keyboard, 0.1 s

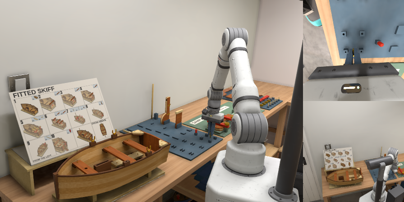R 351 657 1517, 0 100 0, -80 -1 59, 4. Camera 698, 1 30 95, 100 -4 0

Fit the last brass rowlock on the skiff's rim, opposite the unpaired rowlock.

> r4 x4
